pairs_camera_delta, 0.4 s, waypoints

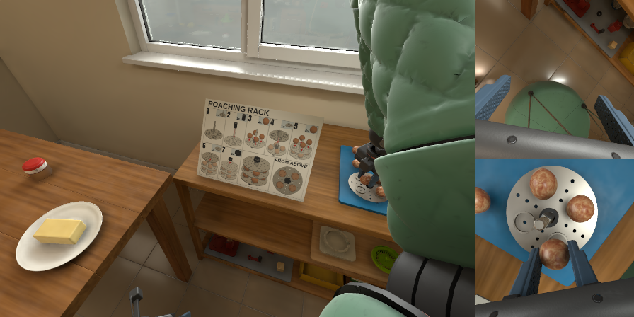R 447 71 742, 16 67 72, 41 62 -67, 35. L -199 459 604, 12 44 89, 97 -23 -2, 110. Base. Camera 1438, 0 -74 -68

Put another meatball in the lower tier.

R: position x=+1 y=+1 z=-2 rotation rx=-0.4 ry=-0.3 rz=+0.2 grip=-2 | L: position x=-1 y=+0 z=-1 rotation rx=+0.1 ry=+0.0 rz=+0.0 | base forward=+0 left=+0 turn_left=+0.0
